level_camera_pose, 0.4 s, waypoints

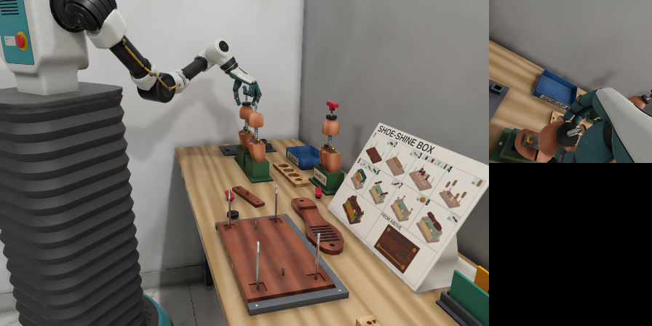R 5 281 1535, 0 100 0, 100 0 4, 41, tips 14 19 124, 24 74 126, 6 74 125, -10 41 61, -21 39 56. Base. Camera 536, 0 33 94, 100 1 0
R501570634500600500600500504041t500500500i500500500m500500500r500500500l500500500 B500500500

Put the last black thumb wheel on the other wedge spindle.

R501570634500600500600500504040t500501500m500501500r500500504l500500503
